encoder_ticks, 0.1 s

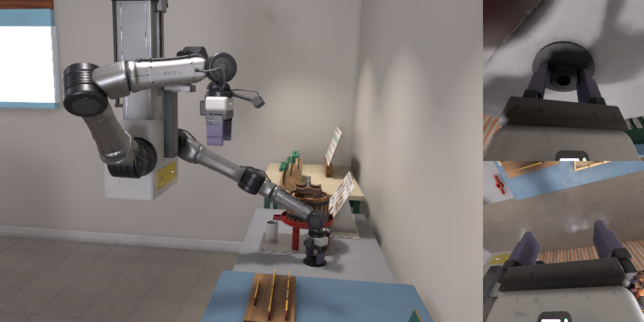R joints -1 125 19 102 129 -97 21, 381 -441 616, 0 0 -100, 0 -100 0, 94. L joints 62 19 -87 33 80 -65 62, 652 279 20, -1 0 -100, 72 -69 0, 51. Torso joints 386. Base. Camera 604 -1496 749, -15 97 -18, 99 16 2
2039,3476,2263,3212,3512,945,2288,94,2756,2264,1062,2423,2959,1306,2748,51,386,0,0,2048

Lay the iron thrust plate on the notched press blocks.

2039,3476,2263,3212,3512,945,2288,94,2755,2263,1062,2421,2959,1307,2748,32,386,0,0,2048
